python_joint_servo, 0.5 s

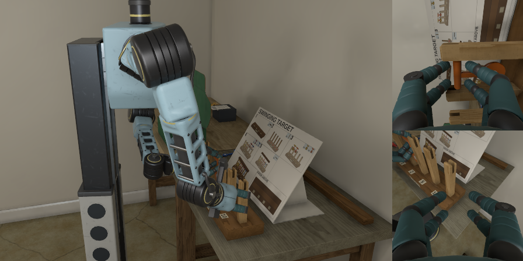R joints -33 108 -41 119 54 37 82, 298 -294 170, 49 67 -55, 84 -54 9, 35, tips 19 -26 131, 19 26 131, -19 25 131, -19 -25 131. L joints -13 5 -74 83 -99 -91 103, 286 9 153, 96 26 -5, -5 2 -100, 23, tips 18 20 131, 19 -20 131, -19 -19 131, -19 20 131. Torso joints 849. Base. Camera 145 -1137 669, 6 94 -33, 100 -6 0
right.servo_j([-0.569, 1.892, -0.713, 2.084, 0.940, 0.646, 1.425])
right.gripper.move(0.035)
right.move_thumb(0.019, -0.026, 0.131)
right.move_index(0.019, 0.026, 0.131)
right.move_middle(-0.019, 0.025, 0.131)
right.move_ring(-0.019, -0.025, 0.131)
left.servo_j([-0.233, 0.088, -1.295, 1.457, -1.721, -1.597, 1.802])
left.gripper.move(0.023)
left.move_thumb(0.018, 0.020, 0.131)
left.move_index(0.019, -0.020, 0.131)
left.move_middle(-0.019, -0.019, 0.131)
left.move_ring(-0.019, 0.020, 0.131)
torso.move(0.849)
base.move(0.000, 0.000, 0.000)

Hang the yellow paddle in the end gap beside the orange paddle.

right.servo_j([-0.568, 1.892, -0.713, 2.085, 0.941, 0.645, 1.424])
right.move_middle(-0.019, 0.026, 0.131)
right.move_ring(-0.019, -0.026, 0.131)
left.servo_j([-0.316, 0.144, -1.339, 1.531, -1.720, -1.614, 1.801])
left.gripper.move(0.025)
left.move_thumb(0.018, 0.021, 0.131)
left.move_index(0.019, -0.021, 0.131)
left.move_middle(-0.019, -0.021, 0.131)
